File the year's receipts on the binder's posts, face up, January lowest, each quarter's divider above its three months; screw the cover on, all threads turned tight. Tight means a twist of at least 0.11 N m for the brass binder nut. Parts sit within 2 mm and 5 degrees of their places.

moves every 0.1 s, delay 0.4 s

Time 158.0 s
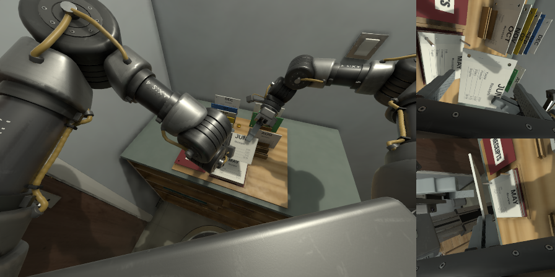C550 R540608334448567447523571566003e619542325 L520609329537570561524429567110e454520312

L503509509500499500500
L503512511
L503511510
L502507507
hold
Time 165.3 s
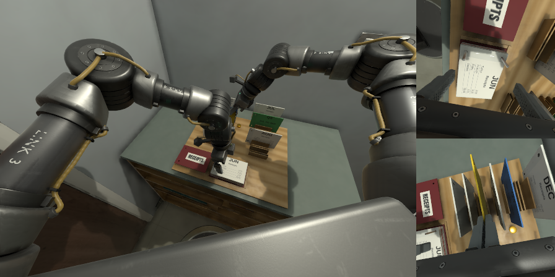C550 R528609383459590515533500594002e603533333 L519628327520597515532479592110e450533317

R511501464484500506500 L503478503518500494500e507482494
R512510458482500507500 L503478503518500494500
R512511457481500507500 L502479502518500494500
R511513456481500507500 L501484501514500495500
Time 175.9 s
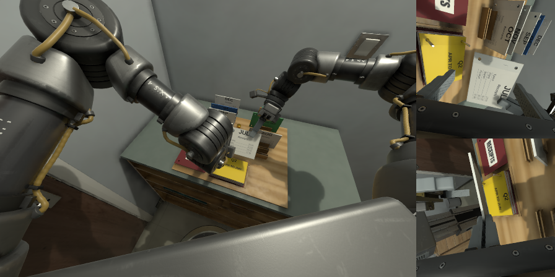C550 R542607337450570449525568569003e619540325 L520610329536570562523429567110e455520312

hold
hold
L500501502
L501503505
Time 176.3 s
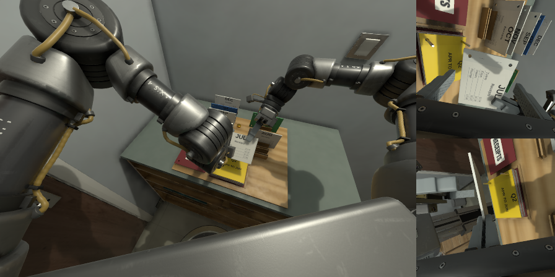C550 R539608334448567447523571567003e620543325 L520610329536570562523429567110e455520312

L502508509499500501500
L504512511
L504511510
L502506506
L500503502
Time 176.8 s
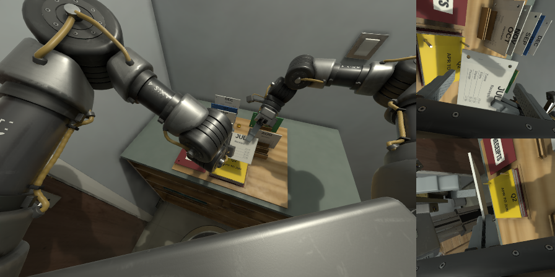C550 R539608334448567447523571567003e620543325 L521610331536570562523429567110e455521312

hold
hold
L500499500500500500487
hold
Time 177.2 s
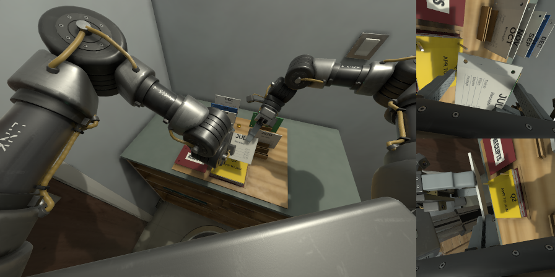C550 R539608334448567447523571567003e620543325 L522614334536571561524430567110e453525314

hold
hold
hold
hold
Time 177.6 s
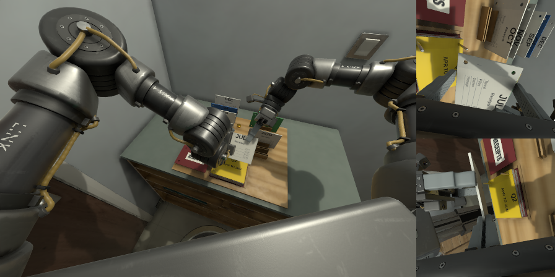C550 R539608334448567447523571567003e620543325 L522614334536571561524430567105e453525314

R500500500500500500517 L500500500500500500490
hold
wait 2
R500498501
R501495504
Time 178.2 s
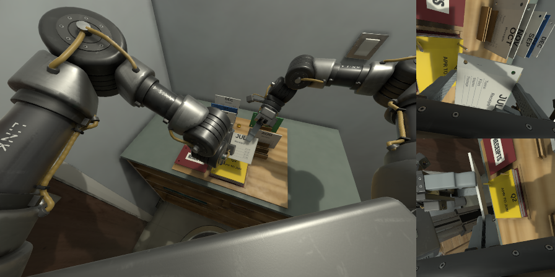C550 R540608334448567447523571567010e620543325 L522614334536571561524430567104e453525314

R506492511502500499500 L499502498497500501500
R513490518505500498500 L499506496493500502500
R521493520510500496500 L498510495488500504500
R526502519514500495500 L497513494484500505500
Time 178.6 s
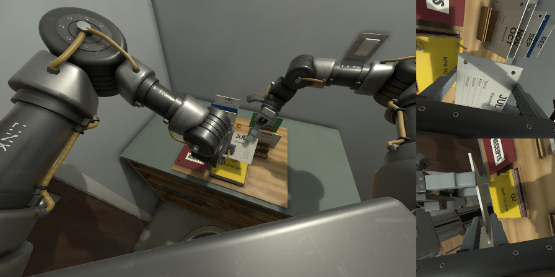C550 R540607335448567447523571567020e619542325 L522614334536571561524430567104e453525314

R530510516517500494500 L497515493482500506500
R532514515518500493500 L497515492481500507500
R531514514519500493500 L497515492482500507500
R531514514519500493500 L496514493482500506500
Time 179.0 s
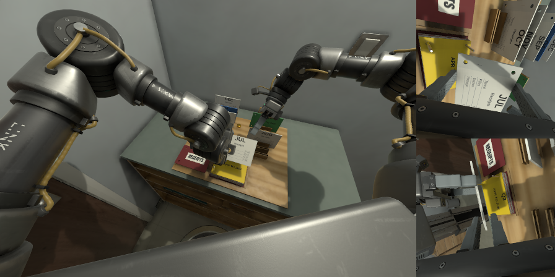C550 R547605342451575456526561575020e621537323 L521618333532581549527442577104e451527315

R531514514519500493500 L496515492481500506500
R531514515518500493500e520501481 L496515492481500506500
R530513515518500493500e517501482 L497514492482500506500
R530512514518500494500 L498513493484500506500
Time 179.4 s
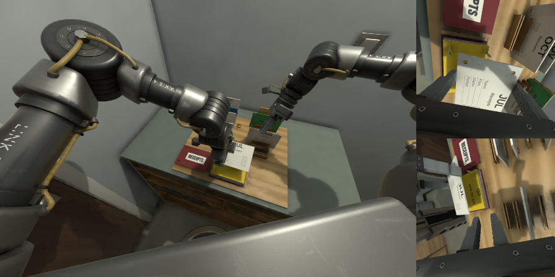C550 R558610347458587474530540586020e626537319 L520624330524592530531463588104e450529316

R526510511515500495500 L498510495487500505500
R517506508511500496500 L499506497493500503500
R508503504506500497500 L499502499497500501500
R502501502
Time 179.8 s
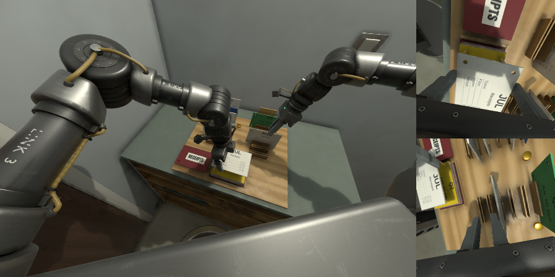C550 R571616354466594498533514593020e634537311 L519629327516599505533490594104e451534317

R500500500
hold
hold
hold
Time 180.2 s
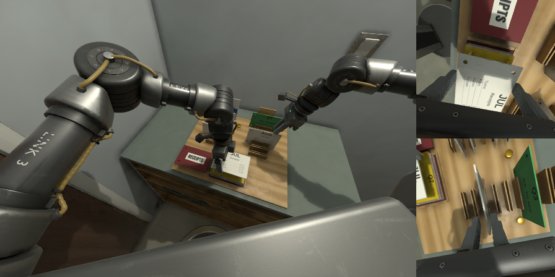C550 R577618357471595510533500594020e639540306 L518632326513599495534501594104e454537317

hold
R499501500 L500501499
R499503500 L500502499
R500508500 L500506499
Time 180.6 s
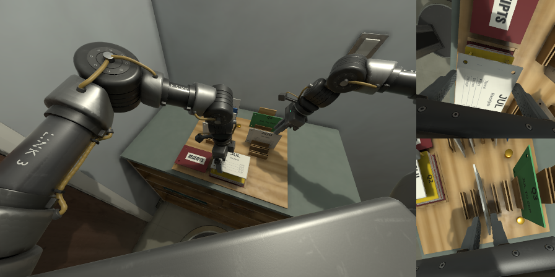C550 R577618357471595510533500594020e639540306 L518632326513599495534500594104e454537317

R500513500 L500510500
R500515500 L500518500
R499515500 L500522500
R500513500 L500520500
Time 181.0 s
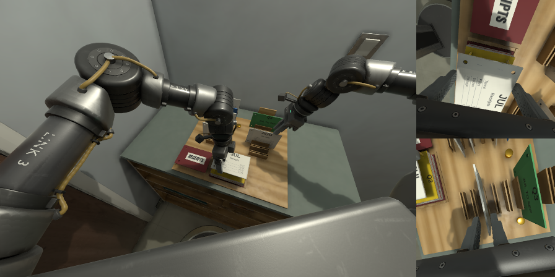C550 R577620357471595510533500594020e639540306 L518633326513599495534500594104e455537317

R500510500 L499514500
R500506499 L499507500
L500502499
hold
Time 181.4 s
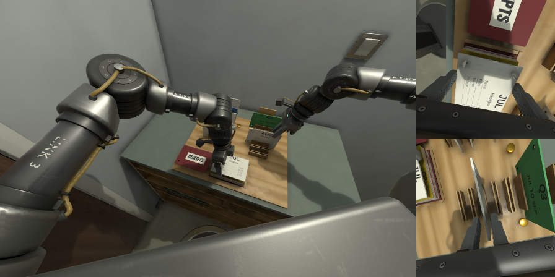C550 R577625357471595510533500594020e639542307 L518640326513599495533501594104e455542317

R500500500500500500480 L500499499500500500510
hold
hold
L500500500
hold
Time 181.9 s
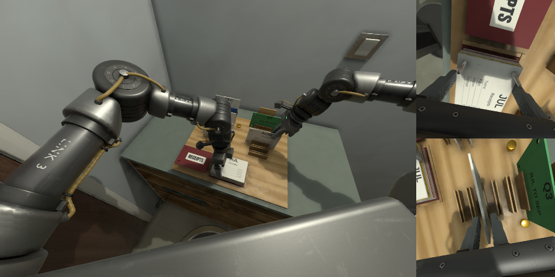C550 R577627357471595510533500594020e638544307 L518642326513599495533500594104e456544317

hold
hold
hold
R499493500 L500487500502500499500
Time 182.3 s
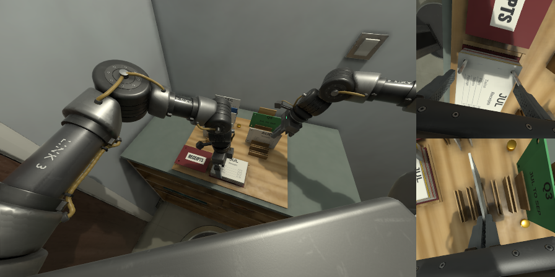C550 R577627357471595510533500594003e638544307 L518642326513599495533500594110e456544317

R499484500 L500473501505500498500
R500468500e502485495 L501464502511500496500
R499457499e502481494 L501465503516500495500
R495461497498500501500e500483497 L501470503518500494500
R490474494495500502500e495487503 L501475503519500493500
